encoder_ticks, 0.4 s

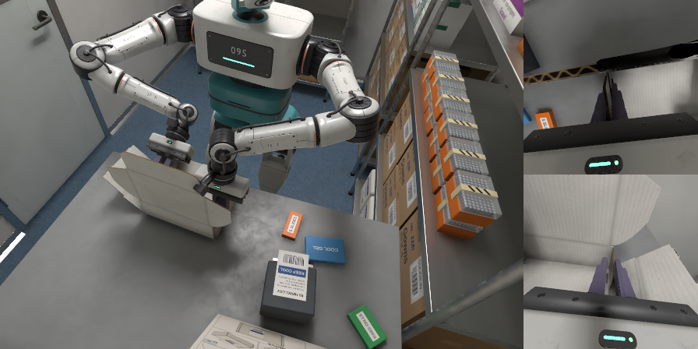R joints 86 30 -122 127 2 -92 117, 515 -110 58, 92 1 -40, 1 -100 0, 16. L joints 100 27 -106 94 90 -75 67, 511 111 46, 14 0 -99, 2 -100 0, 5. Torso joints 336. Base. Camera 906 330 786, -62 -18 -77, -36 93 7
3031,2385,659,3498,2071,1005,3383,16,3183,2359,838,3117,3076,1199,2813,5,336,0,0,2048

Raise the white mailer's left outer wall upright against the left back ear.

3055,2399,688,3515,2143,1026,3354,20,3182,2359,839,3117,3076,1199,2812,1,336,0,0,2048
